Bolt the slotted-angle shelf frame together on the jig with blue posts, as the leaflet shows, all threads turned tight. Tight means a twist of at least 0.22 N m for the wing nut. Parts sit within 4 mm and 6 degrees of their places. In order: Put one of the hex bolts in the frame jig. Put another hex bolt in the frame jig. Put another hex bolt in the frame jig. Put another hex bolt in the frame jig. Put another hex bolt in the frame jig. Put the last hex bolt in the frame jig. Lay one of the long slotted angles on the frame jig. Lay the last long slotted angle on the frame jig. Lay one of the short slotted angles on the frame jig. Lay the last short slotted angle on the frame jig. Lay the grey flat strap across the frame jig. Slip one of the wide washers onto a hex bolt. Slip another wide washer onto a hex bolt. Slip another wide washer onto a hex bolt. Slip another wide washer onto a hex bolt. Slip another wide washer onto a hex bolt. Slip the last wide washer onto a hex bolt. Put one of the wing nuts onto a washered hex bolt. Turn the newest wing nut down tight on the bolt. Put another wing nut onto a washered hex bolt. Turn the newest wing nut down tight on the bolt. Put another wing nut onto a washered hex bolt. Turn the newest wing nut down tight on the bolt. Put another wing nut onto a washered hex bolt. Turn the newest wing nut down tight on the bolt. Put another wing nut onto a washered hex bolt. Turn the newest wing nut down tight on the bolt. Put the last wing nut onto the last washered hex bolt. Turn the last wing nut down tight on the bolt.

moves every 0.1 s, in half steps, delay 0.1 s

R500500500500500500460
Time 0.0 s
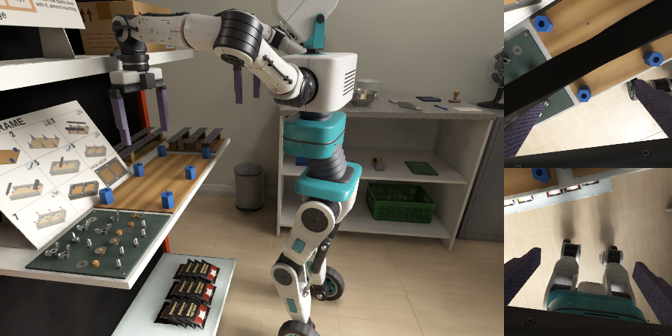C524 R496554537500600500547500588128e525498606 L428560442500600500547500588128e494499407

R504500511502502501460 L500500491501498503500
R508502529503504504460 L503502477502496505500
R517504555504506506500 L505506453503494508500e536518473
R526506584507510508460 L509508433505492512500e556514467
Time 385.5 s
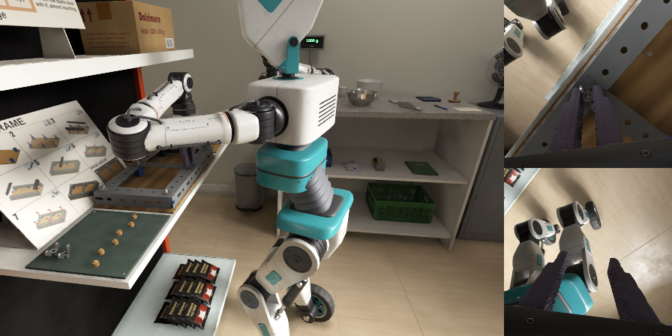C524 R532584574515596475586500551056e588545615 L446596477500600500416500446015e432548405

L500500500500574500500
L500500500500534500500
L500500500500474500500
L502500501498420499500
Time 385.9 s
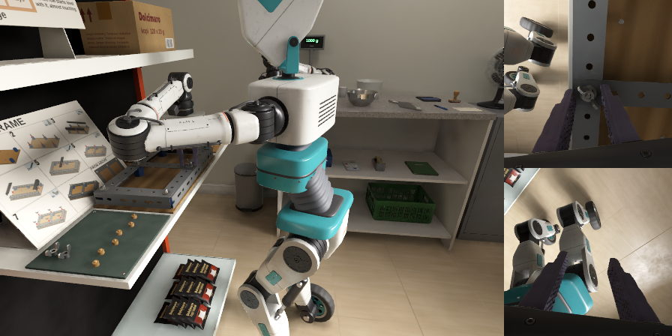C524 R532584574515596475586500551056e588545615 L446596477500600500400500496046e432549406

L500500500498396499500
L500500500500392500500e503490495
L500500500500392500500
L500500500500392500500
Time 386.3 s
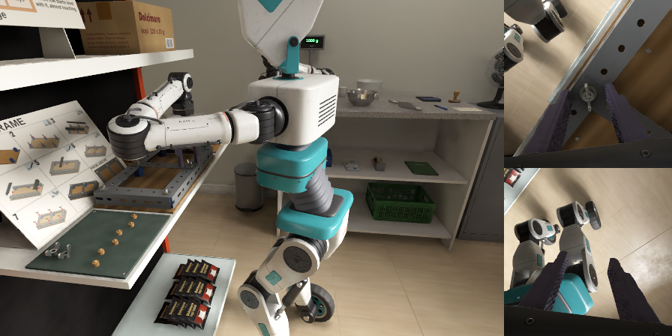C524 R532584574515596475586500551056e588545615 L446596477500600500425500434048e432548405

L500500500500392500500
L500500500500392500500e503490495
L500500500498392499500
L500500500498390499500
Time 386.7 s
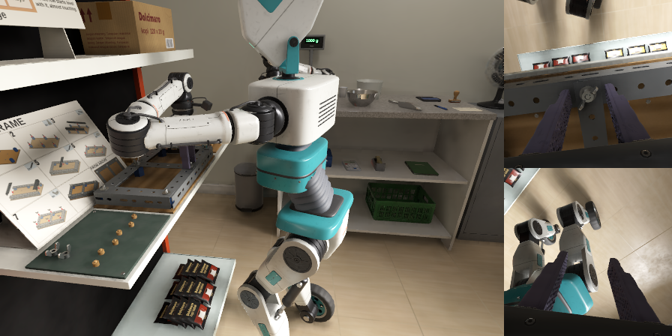C524 R532584574515596475586500551056e588545615 L446596477500600500497500400048e432546405

L500500500500390500500
L500500500500392500500e503490495
L500500500498392499500
L500500500498392499500
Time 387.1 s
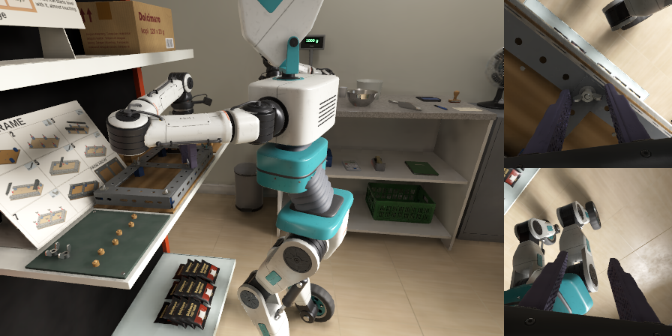C524 R532584574515596475586500551056e588545615 L446596477500600500571500429048e433545404

L500500500498392499500e501492498
L500500500500392500500
L500498500500392500500
L500500500498392499500e502486501
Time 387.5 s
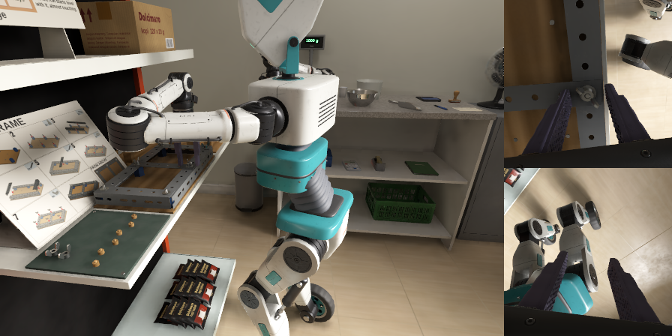C524 R532584574515596475586500551056e588545615 L446596477500600500600500503048e433543404

L500500500498392499500
L500500500500392500500
L500500500500392500500
L500500500500392500500
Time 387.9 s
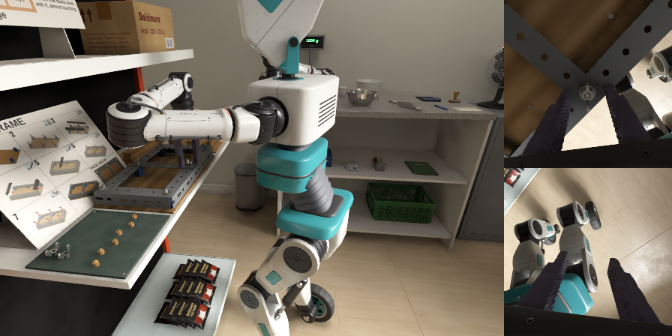C524 R532584575515596475586500551056e588545615 L446596477500600500567500575048e433541404

L500500500500392500500
L500500500500392500500e504488497
L500500500500392500500
L500500500500392500500
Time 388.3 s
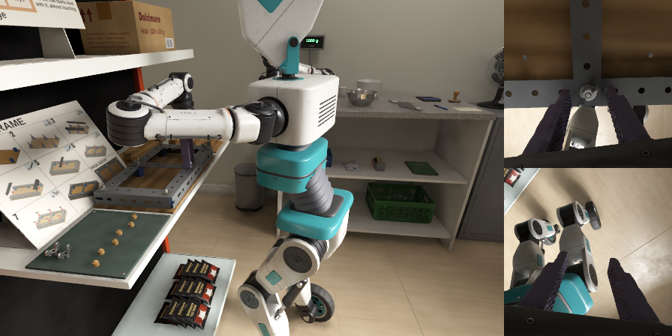C524 R532584574515596475586500551056e588545615 L446596477500600500491500600048e434540403

L500500500498392499500
L500500500498398499460
L500500500500426500460
L500500500502458501460e504492495
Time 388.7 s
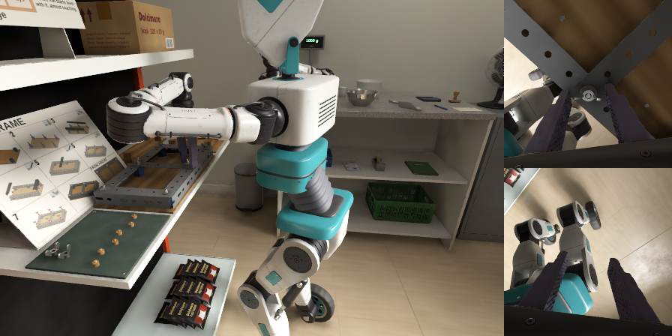C524 R532584574515596475586500551056e588545615 L446596477500600499423501564048e434538404

L500500500500482500500
L500500500500496500461
hold
hold
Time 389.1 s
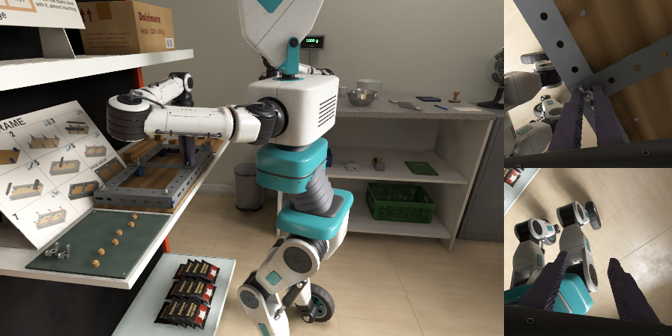C524 R532584575515596475586500551056e588546615 L446596477500600500412500547015e434537403

hold
hold
L501500498500544500500
L501500498500590500500
L501500498500606500500
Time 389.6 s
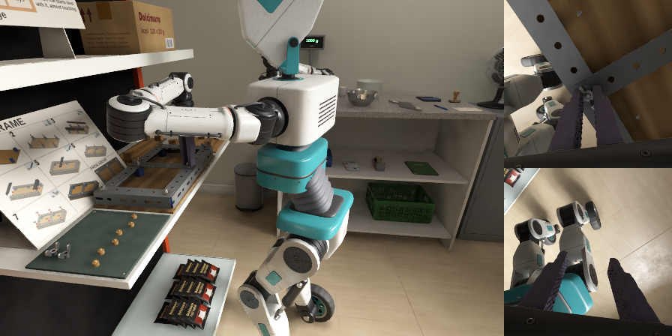C524 R532584575515596475586500551056e588546615 L446596477500600500419500558015e434538403

L501500498498606499500e497504501
L501500498498608499500
L501500498500608500500
L501500498500608500500
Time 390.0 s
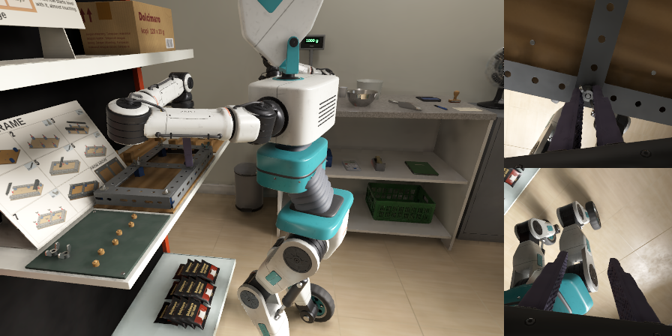C524 R532584575515596475586500551056e588545615 L446596477500600500485500599015e434539403

L501500498498608499500
L501500498498608499500e497506501
L501500498501608498500
L501500498501608498500
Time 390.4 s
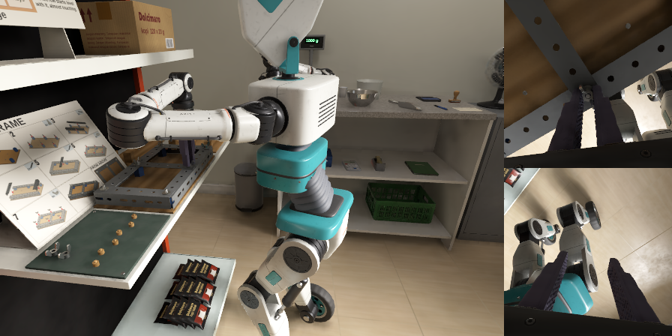C524 R532584575515596475586500551056e588545615 L446596477500600500562500579015e433541404

L501500498500608500500e500502500
L501500498500608500500
L501500498500608500500
L501500498500608500500
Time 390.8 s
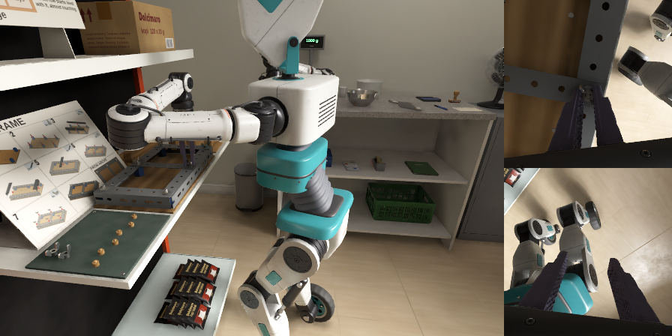C524 R532584575515596475586500551056e588545615 L446596477500600500599500510015e433542404

L501500498500602500500
L501500498500576500500
L501500498500546500500
L501500498500522500500
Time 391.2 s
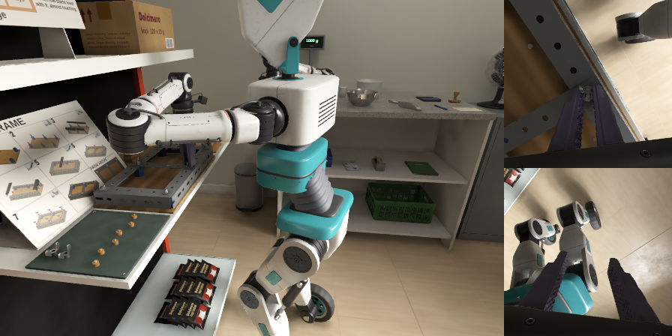C524 R532584575515596475586500551056e588545615 L446596477500600500583500445015e433545404

L501500498500510500500
hold
hold
L501500498500504500531
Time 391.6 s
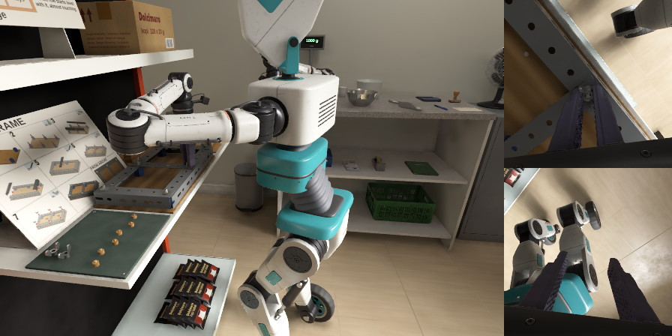C524 R532584575515596475586500551056e588545615 L446596477500600500579500438015e433545404

hold
hold
hold
hold
hold
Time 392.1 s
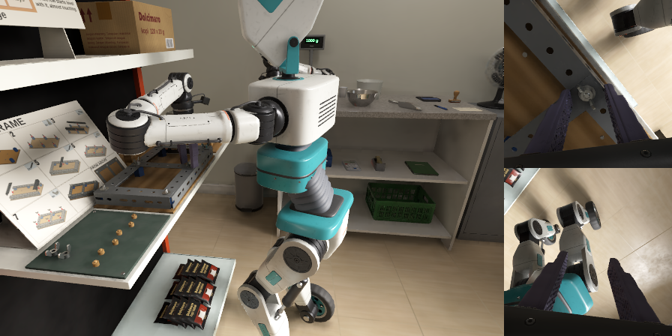C524 R532584574515596475586500551056e588545615 L446596476500600500578500437046e433545404

L500488500
L500468500e500482504
L497464496500496500500e503478499
L493480488500490500500
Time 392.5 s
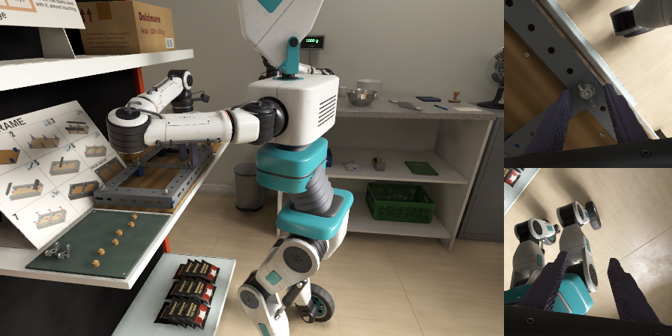C524 R532584574515596475586500551056e588545615 L446593476500600500577500437046e433543404

L486496473498482499500
L481502457498474499500
L476502448500466500500
L474504445500464500500
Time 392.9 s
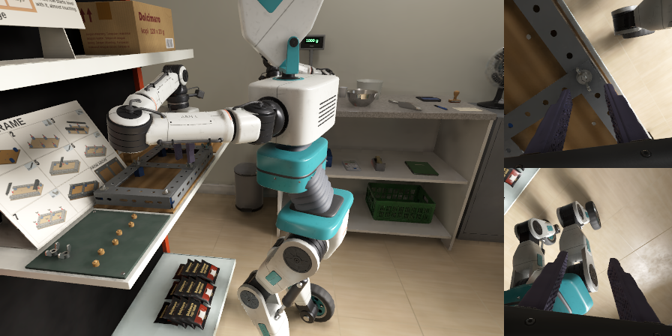C524 R532584575515596475586500551056e588545615 L443591471501600500585499447046e436543399

L472506444500464500500
L471506446500464500500
L473504447499464502500
L474506445497464501500
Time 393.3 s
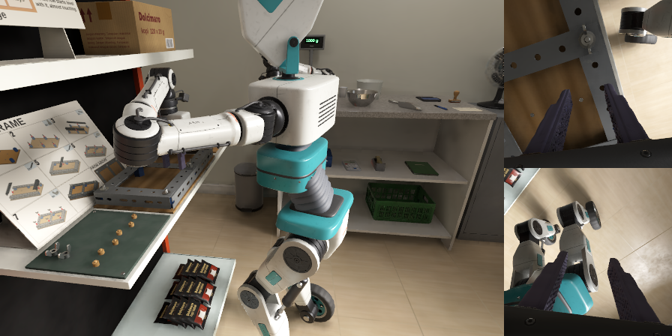C524 R532584574515596475586500551056e588545615 L437592459501600501596500472046e444545387

L474506445498464499500
L473506447500464500500
L473506447499462502500
L474506445499462502500
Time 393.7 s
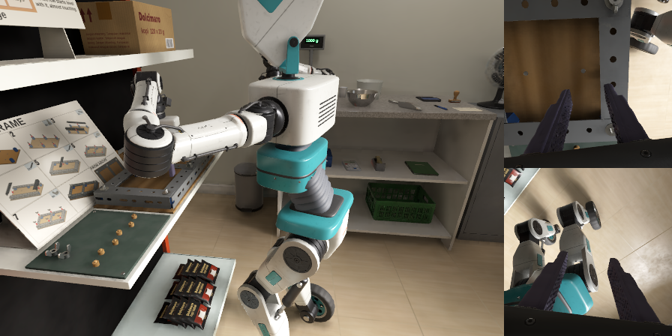C524 R532584574515596475586500550056e588545615 L431593447501600500600499500046e452547378

L474506445500464500500
L473506447500464500500
L473506447498464499500
L474504445497464501500
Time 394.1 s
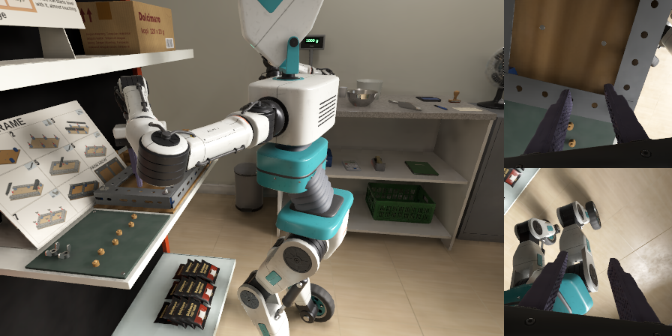C524 R532584574515596475586500550056e588545615 L426594435500600501596500528046e461548372

L474504445499464502500
L474506445500464500500
L473506447500464500500
L473506447499464502500
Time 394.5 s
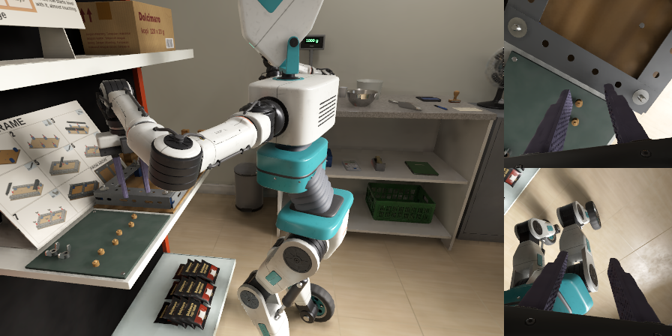C524 R532584574515596475586500550056e588545615 L420595423500600501585499553046e467549368

L474506445497464501500e513506491
L474506445498464499500e512506493
L471508446500464500500e512502493
L471508446499464502500e512500493
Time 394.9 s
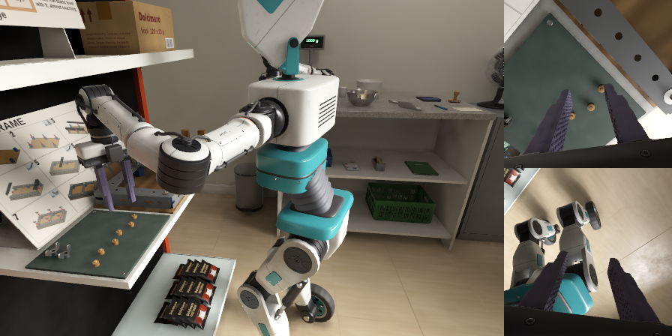C524 R532584574515596475586500551056e588546615 L414597411501600500567500574046e470550366

L474508445499464502500e509502495
L474508445500464500500e506502496
L473508447500464500500e501500498
L473506447497464501500
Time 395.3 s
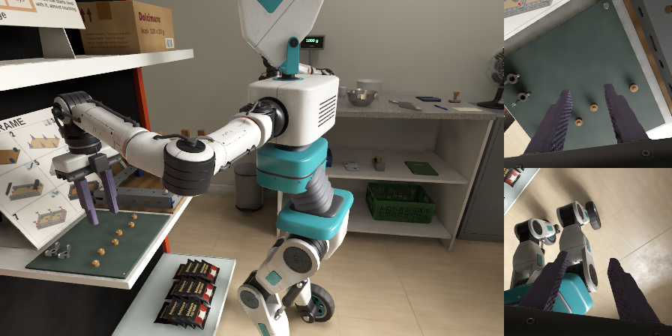C524 R532584574515596475586500551056e588546615 L408598399500600501544499590046e472550365

L473506447497464501500
L474508445500464500500
L474508445500464500500
L475508447499464502500
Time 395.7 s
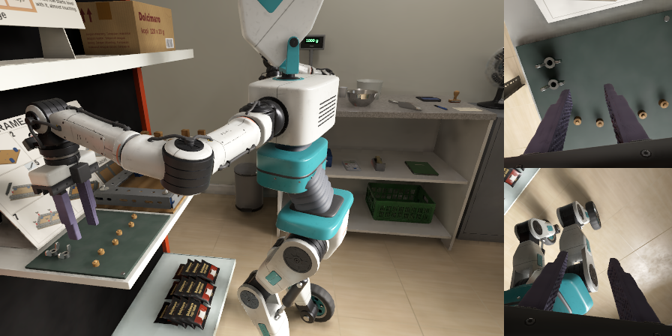C524 R532584574515596475586500551056e588545615 L402600387501600500518499598046e472550366

L477508455497470501500
L485506468497480501500
L491504482499488502500
hold
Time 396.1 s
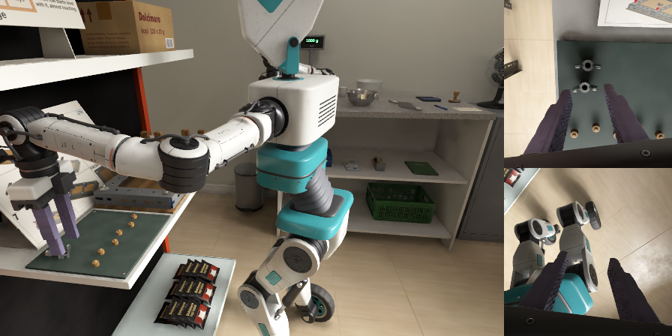C524 R532584574515596475586500550056e588545615 L397602377500600500496500600046e470549367

L499500497500500500500
hold
hold
L499506502500504500500
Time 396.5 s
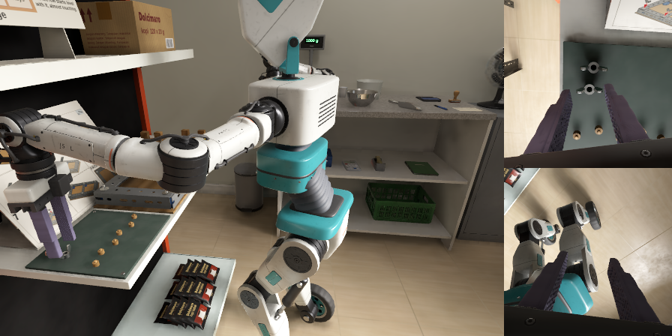C524 R532584574515596475586500550056e588545615 L397602376500600500494500600046e470549367

L499512502500508500500
L499520502500510500500
L499524502500510500500
L499518502
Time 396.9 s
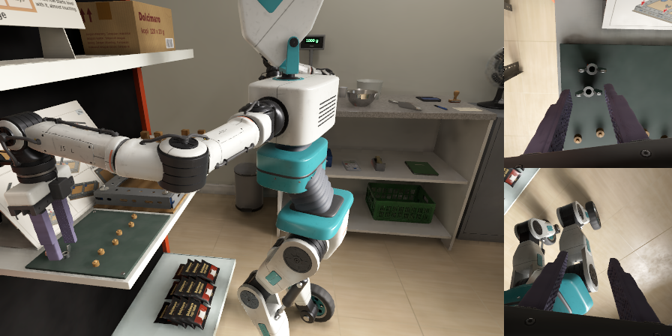C524 R532584574515596475586500551056e588545615 L397604377500600500499500600046e470549367

L498510499
hold
L500502500
L500500500500500500460
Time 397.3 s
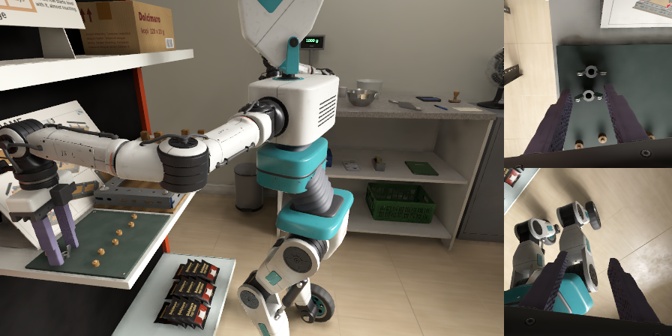C524 R532584574515596475586500551056e588545615 L396607377500600500501500600046e470549367

L500500500500500500460
L500500500500500500460
hold
hold
L500500500500500500490
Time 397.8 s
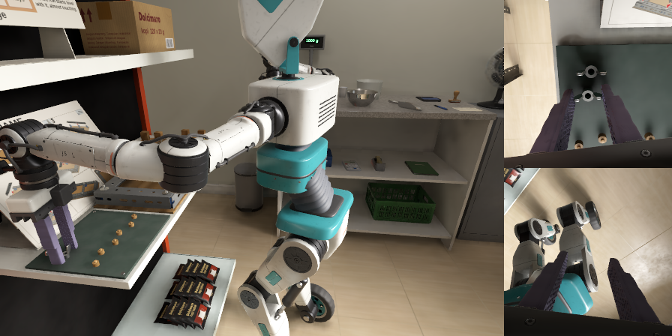C524 R532584574515596475586500551056e588545615 L396607377500600500501500600038e470549367

L500496500500500500490
L500476500500500500490
L499458502
L498466517
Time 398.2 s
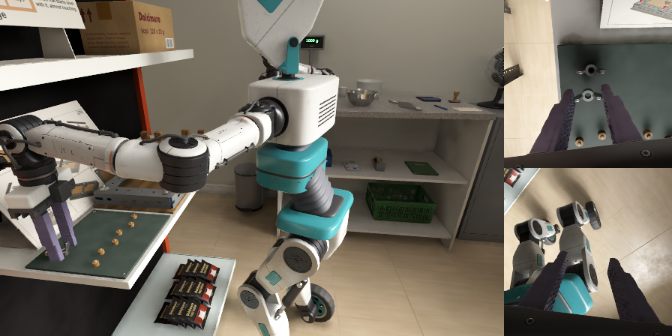C524 R532584574515596475586500551056e588545615 L396604377500600500501500600038e470549367

L497482534
L493488559500498500500
L489488581500496500500
L487486594
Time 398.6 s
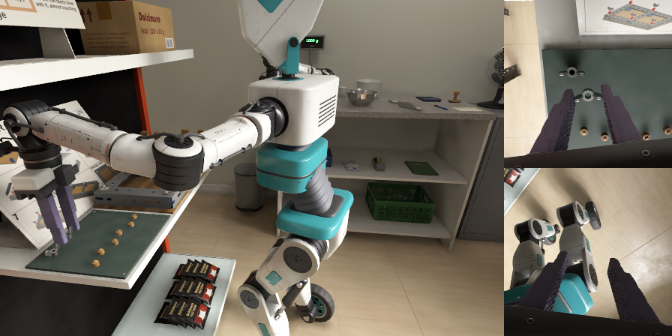C524 R532584574515596475586500551056e588545615 L395599386500600500500500600038e467549368

L488484597501498498500
L488484597501496498500
L486484596502496501500
L487484594502496501500
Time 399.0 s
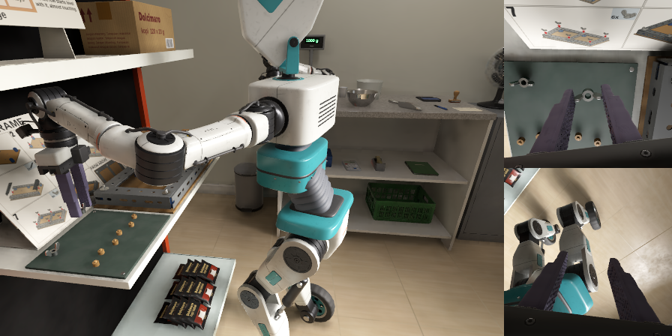C524 R532584574515596475586500551056e588545615 L393596407500600499497501600038e458549374

Re501500498 L487486594e454488540
L487488594500498500500
L489490590500496500500
L492496570
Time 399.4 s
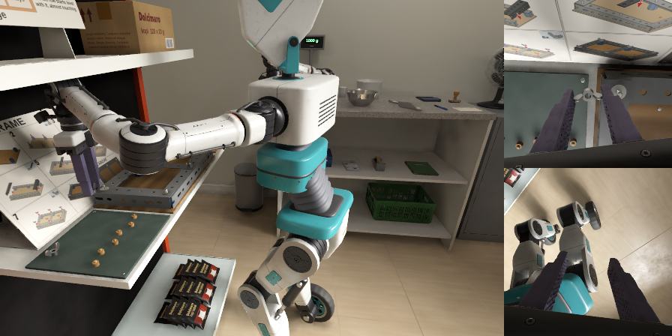C524 R532584574515596475586500551056e588545615 L390593428500600499495501600038e448547382

L494498544
L497498521
hold
hold
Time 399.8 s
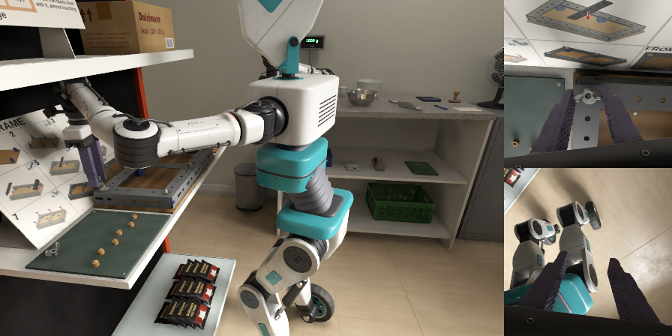C524 R532584574515596475586500551056e588545615 L389592436500600500494500600038e442546389

hold
L503502499
L507502499
L511502501
L513502502
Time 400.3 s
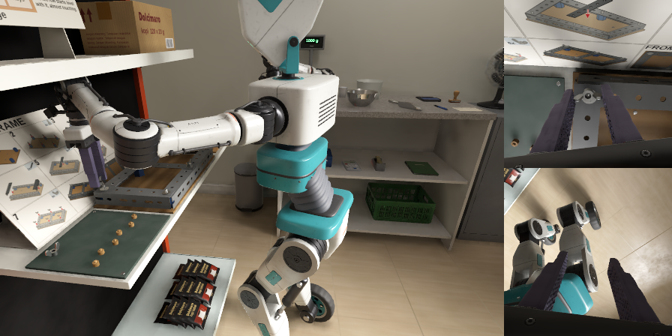C524 R532584574515596475586500551056e588545615 L390593436500600500494500600038e443547388

L511502501
L506502501
hold
hold
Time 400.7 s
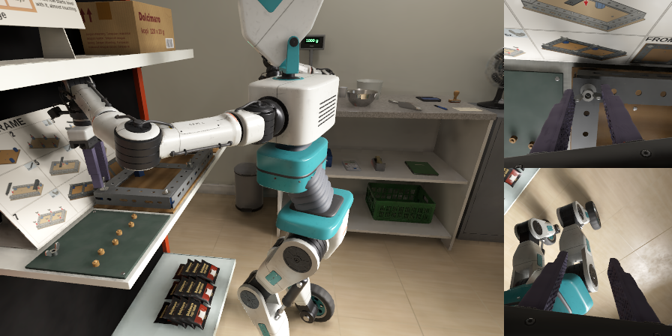C524 R532584574515596475586500551056e588545615 L392593437500600500494500600038e444547387

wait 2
L500502500
L500504500
L500508500
L500508500
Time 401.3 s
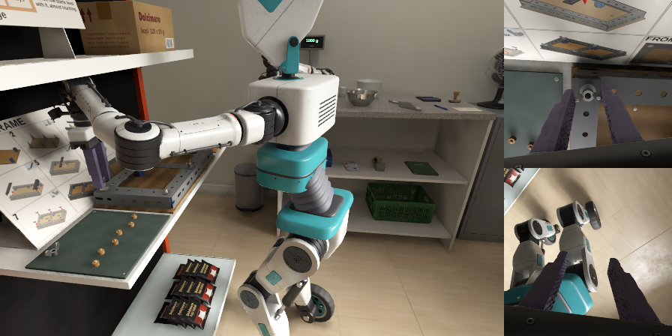C524 R532584574515596475586500551056e588545615 L392594437500600500494500600038e444547387

L500512500
L501510498
L500500500
hold
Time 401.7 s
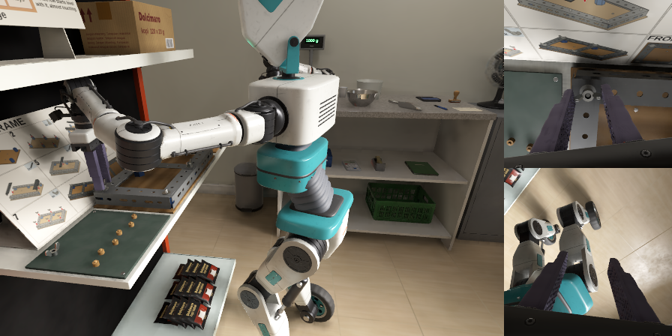C524 R532584574515596475586500551056e588545615 L392595437500600500494500600038e444547386

hold
hold
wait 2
L500502500500546500500
L500502500500592500500
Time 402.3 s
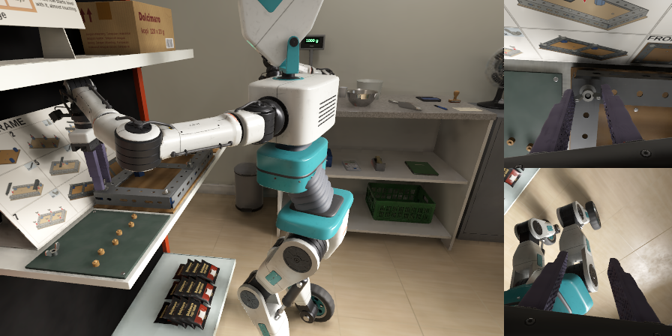C524 R532584574515596475586500551056e588545615 L392595437500600500498500600038e444547387

L498504499500608500500
L498504499500610500500
L498502499500612500500
L498502499500612500500
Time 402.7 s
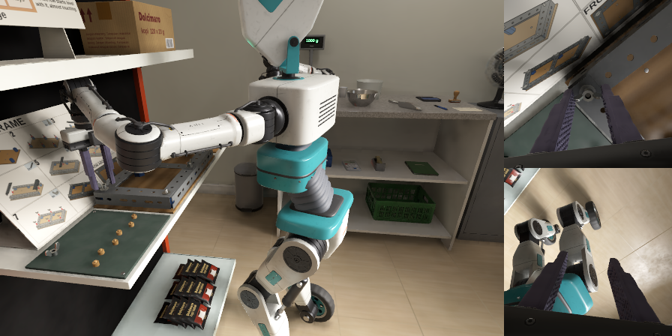C524 R532584575515596475586500551056e588545615 L392595437500600500571500570038e444548387

L498502499499610502500e503496499
L498502499501610503500
L498502499502610501500
L498502499500610500500
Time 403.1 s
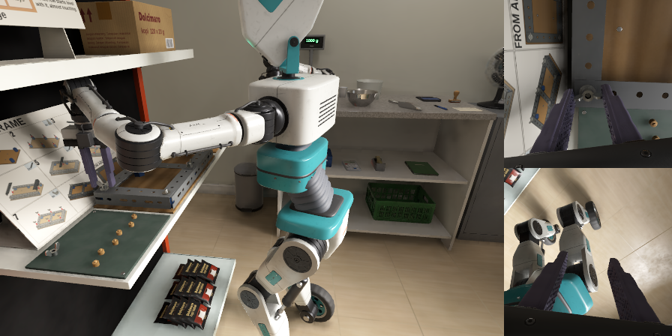C524 R532584574515596475586500551056e588545615 L392595437500600500600500494038e444548387

L498502499499612502500
L498502499501612503500
L498502499501610503500e503496499
L498502499499610502500
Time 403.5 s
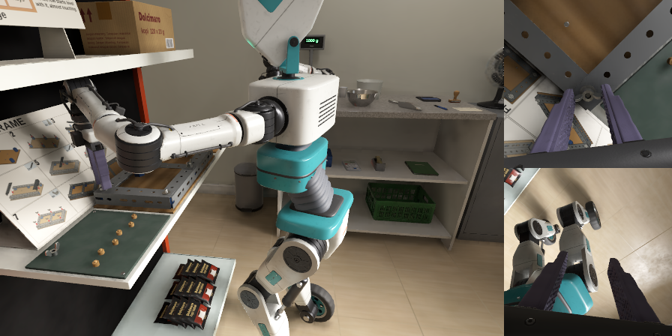C524 R532584574515596475586500551056e588545615 L392595437501600500563500422038e444548387

L498500499499612502500
L498500499500606500510
L498500499500576500500
L497500501502534501500
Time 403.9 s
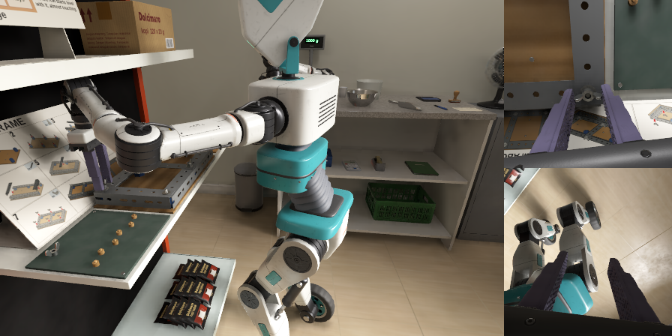C524 R532584574515596475586500550056e588545615 L392595437501600500489500401041e444548387

L499500502502472501500
L500500500500418500500e503494499
L500500500498394499500
L500500500500390500500
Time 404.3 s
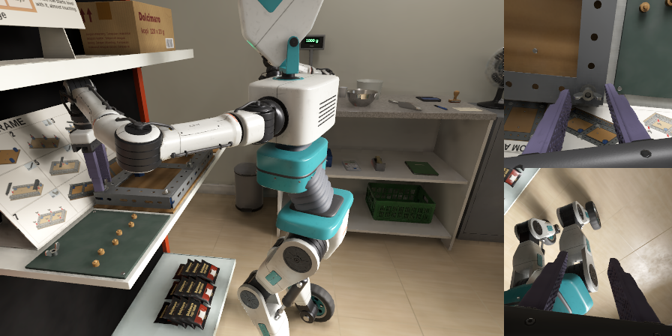C524 R532584574515596475586500551056e588545615 L392595437500600500520500402048e444548387

L500500500500388500500
L500500500500388500500
L500500500500390500500
L500500500500390500500e502492501
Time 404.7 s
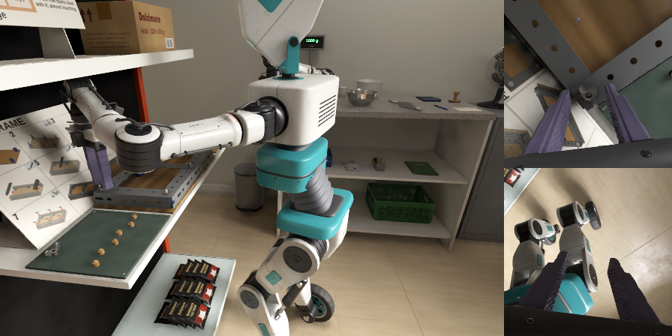C524 R532584574515596475586500551056e588545615 L392595437500600500586500450048e444548387

L500500500500388500500
L500500500500388500500
L500500500501390498500
L500500500501390498500
